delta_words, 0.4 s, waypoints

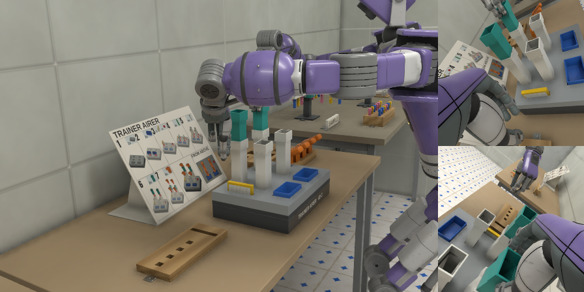R 120 266 1396, 0 100 0, -52 0 -85, 41, tips 16 18 124, 24 74 126, 7 74 126, -10 43 55. L -1 320 1073, 0 100 0, -3 0 -100, 20, tips 15 -29 124, 23 -64 126, 6 -64 125, -10 -40 66. Base. Camera 563, -1 27 96, 100 4 0

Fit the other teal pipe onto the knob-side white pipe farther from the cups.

R right 0 open 3t500498500i500502500m500502500r500500500 L open 1t500500500m500499501r500500500 B500500500
